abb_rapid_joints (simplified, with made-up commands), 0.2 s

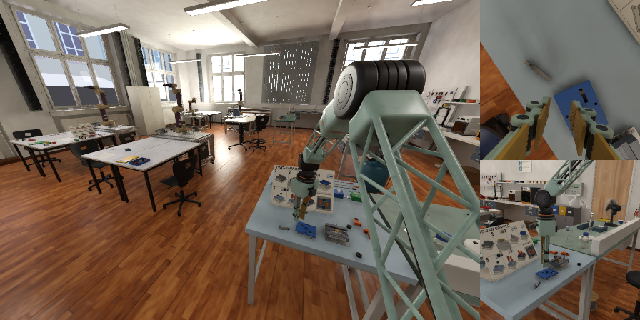R joints -5 43 94 -1 43 -37, 858 64 116, 0 -1 -100, 67 -74 1, 34. Torso joints 143. Base. Camera 70 231 761, 90 21 -38, 23 -97 0
MoveAbsJ [-4.7,43.0,93.7,-0.7,43.4,-36.9], v10, fine, tool0;
g_MoveTo 34.0;
Set_torso [143.4];
Set_base [0.0,0.0,0.0];

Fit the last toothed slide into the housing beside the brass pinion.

MoveAbsJ [-7.1,43.3,93.0,-0.1,43.8,-57.8], v200, fine, tool0;
